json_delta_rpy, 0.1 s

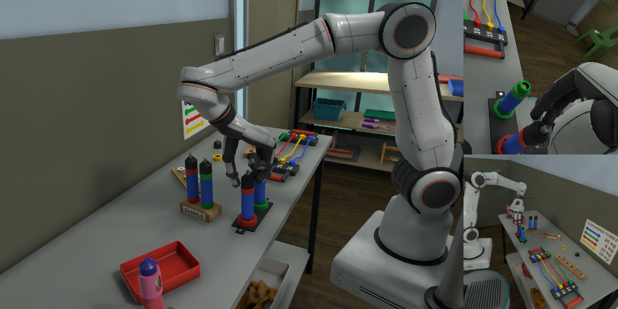R 431 205 144, 1 1 -100, -36 -93 -1, 41, tips 21 35 177, 34 98 178, 8 98 178, -14 56 92, -30 55 83. Base. Camera -74 828 567, 61 -68 -41, -75 -66 -1

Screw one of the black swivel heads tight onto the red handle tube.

{"arm": {"position": {"x": -0.6, "y": 0.2, "z": -0.2}, "rotation": {"roll": -0.1, "pitch": 0.1, "yaw": 11.4}, "little": {"little_x": -0.8, "little_y": 1.0, "little_z": 0.9}}}
